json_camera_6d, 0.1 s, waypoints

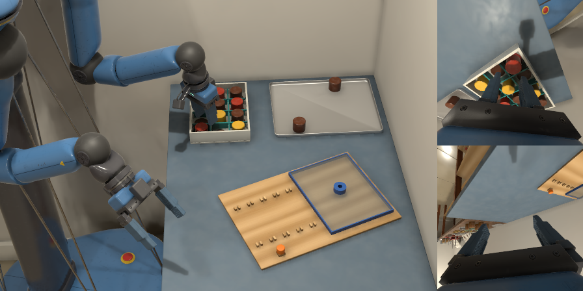R -116 174 1549, 66 74 11, 55 -58 60, 94. L -34 -82 2002, 16 64 75, -72 -45 54, 40. Base. Camera 1358, -4 -74 -68
{"right": {"position": [-0.116, 0.174, 1.549], "rotation": [-0.504, 0.340, 0.794, 0.551, -0.581, 0.599], "gripper": 0.094}, "left": {"position": [-0.034, -0.082, 2.002], "rotation": [-0.679, 0.627, -0.382, -0.715, -0.448, 0.536], "gripper": 0.040}, "base": [0.000, 0.000, 0.000]}

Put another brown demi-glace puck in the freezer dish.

{"right": {"position": [-0.116, 0.175, 1.549], "rotation": [-0.510, 0.341, 0.790, 0.545, -0.582, 0.603], "gripper": 0.094}, "left": {"position": [0.065, -0.134, 2.022], "rotation": [-0.751, 0.596, -0.283, -0.621, -0.494, 0.608], "gripper": 0.045}, "base": [0.000, 0.000, 0.000]}
